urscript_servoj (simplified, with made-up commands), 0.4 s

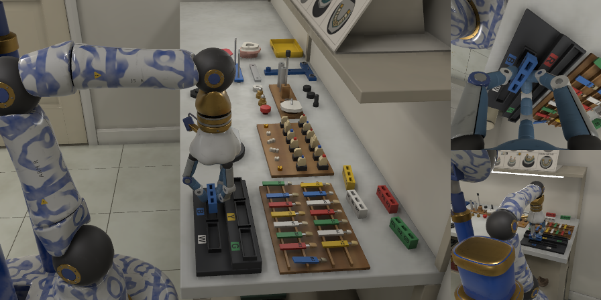R joints 19 -20 21 112 7 86 0, 313 51 52, 2 0 -100, 100 3 2, 10, tips 0 -22 146, 6 5 145, -6 5 145. Torso joints 197. Base. Camera 285 -687 596, 5 85 -52, 100 -6 0
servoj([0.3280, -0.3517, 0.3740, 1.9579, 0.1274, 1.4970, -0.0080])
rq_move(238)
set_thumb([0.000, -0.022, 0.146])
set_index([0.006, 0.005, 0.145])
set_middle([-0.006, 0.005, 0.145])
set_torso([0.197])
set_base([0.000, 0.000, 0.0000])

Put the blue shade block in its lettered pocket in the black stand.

servoj([0.3279, -0.3394, 0.3739, 1.9551, 0.1281, 1.5098, -0.0070])
rq_move(255)
set_thumb([0.000, -0.012, 0.142])
set_index([-0.002, -0.002, 0.139])
set_middle([0.003, -0.002, 0.139])
